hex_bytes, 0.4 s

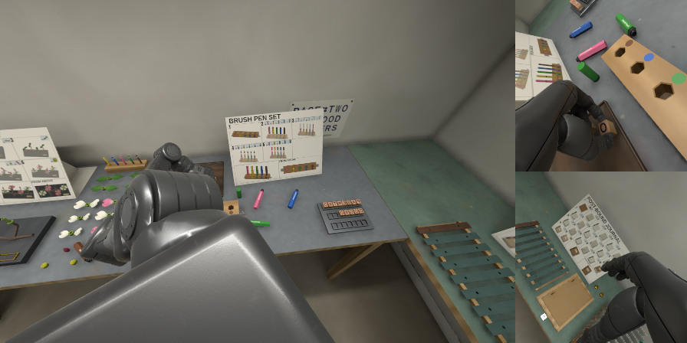R 605 189 -172, 0 100 0, 84 0 55, 96, tips 15 -12 123, 21 106 124, 4 106 125, -13 107 122, -28 104 102. L -210 633 453, 0 100 0, -100 0 0, 5, tips 15 -31 124, 16 -60 125, 6 -44 72, -10 -41 64, -21 -40 58. Base. Head 57 48. Camera 670, 0 75 66, 100 0 0

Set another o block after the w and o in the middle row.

7FE7FC7FF80080080000080080080080080080080080080080080080080080080074D4CC52B8057FD927FFF8067E97F180A8287EC8017FE7C78028027C98087F97DE800800800800800
